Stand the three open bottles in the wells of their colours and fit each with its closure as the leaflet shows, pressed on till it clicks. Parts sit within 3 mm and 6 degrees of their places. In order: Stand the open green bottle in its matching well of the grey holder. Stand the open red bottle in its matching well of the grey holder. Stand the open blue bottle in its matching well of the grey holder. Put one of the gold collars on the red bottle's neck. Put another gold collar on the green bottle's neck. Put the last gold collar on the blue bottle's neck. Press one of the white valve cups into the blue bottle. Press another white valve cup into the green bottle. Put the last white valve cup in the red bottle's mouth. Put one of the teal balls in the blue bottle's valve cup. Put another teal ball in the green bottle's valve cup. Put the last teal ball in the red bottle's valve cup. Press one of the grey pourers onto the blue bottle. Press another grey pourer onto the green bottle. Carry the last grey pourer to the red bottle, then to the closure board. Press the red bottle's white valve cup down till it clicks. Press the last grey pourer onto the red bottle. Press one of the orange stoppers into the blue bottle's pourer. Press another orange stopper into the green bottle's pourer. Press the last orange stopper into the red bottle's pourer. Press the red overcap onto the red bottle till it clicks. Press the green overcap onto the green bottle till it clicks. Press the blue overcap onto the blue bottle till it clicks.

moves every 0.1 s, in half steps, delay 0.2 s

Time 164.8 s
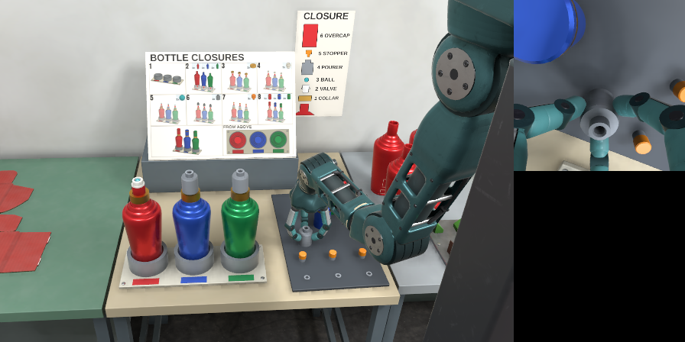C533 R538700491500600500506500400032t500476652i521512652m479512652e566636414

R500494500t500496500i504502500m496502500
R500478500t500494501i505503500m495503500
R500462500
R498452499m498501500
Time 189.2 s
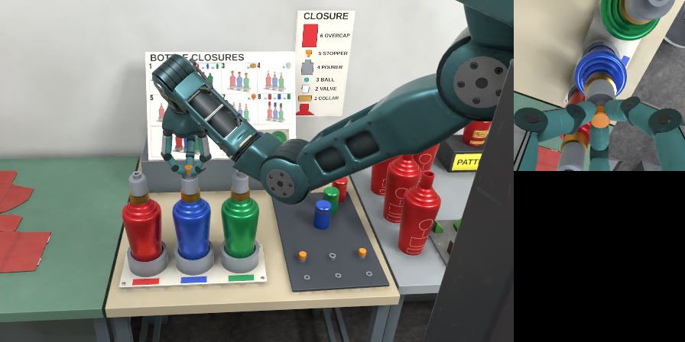C533 R470641472499600501495501400010t500488651i512507651m488507651e521612424

hold
R499518502
R500508500
R500502500
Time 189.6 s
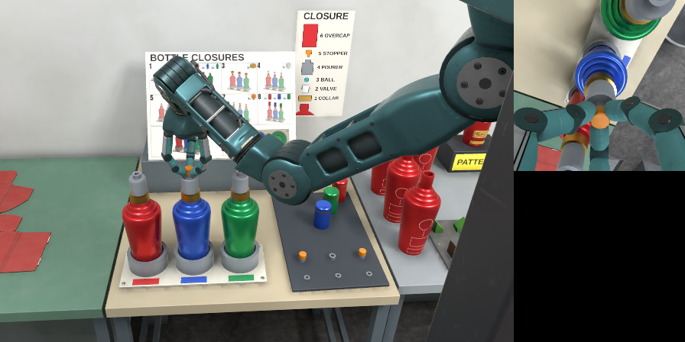C533 R470641472499600501495501400010t500488651i512507651m488507651e521612424

R500494500
R500494500
hold
R502494501
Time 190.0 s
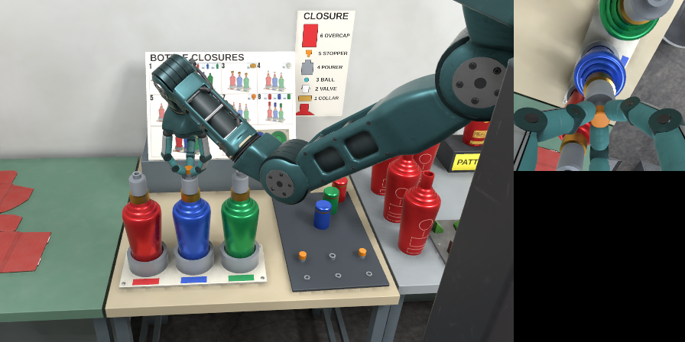C533 R469641472500600500495500400010t500487651i512507651m488507651e521612424

hold
hold
R500500500t500526483i468481473m532481472
R500504500t500509495i487493493m513493493
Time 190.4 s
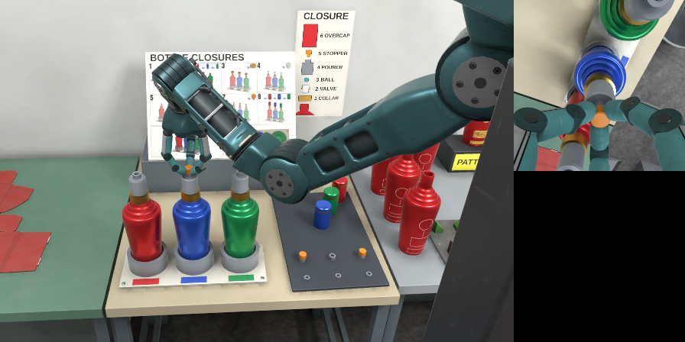C533 R470641472500600500495500400010t500487651i512507651m488507652e521612425

Rt500499500i500500501m500500501
Rt500499500i501500500m499500500
R500502500t500499500i501501500m499501500
R500498500t500499499i501501499m499501499
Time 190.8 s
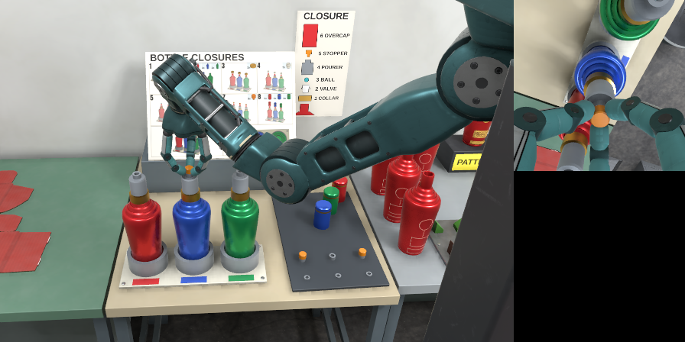C533 R470641472499600500495500400015t500485652i514508653m486508653e521612425

R500480500t500495499i504502499m495503499
R504464501t500493501i505503500m494503500
R517462506500502500500t500495501
R538472513500508500500i502501501m498501501
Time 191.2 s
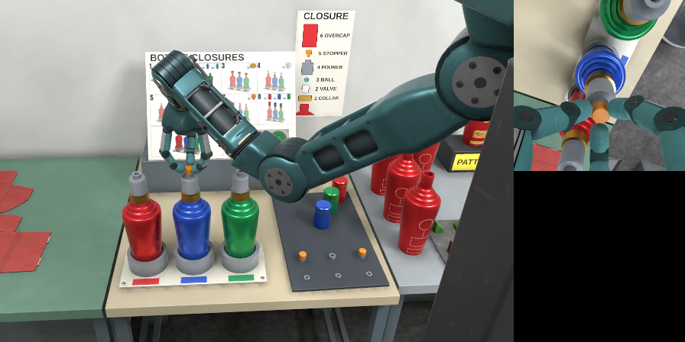C533 R470637472500600500495500400023t500481651i517510652m483510652e520611425

R565488527500514500500
R589504535500518500500
R602514535498520499500t500499501
R603520534499522497500
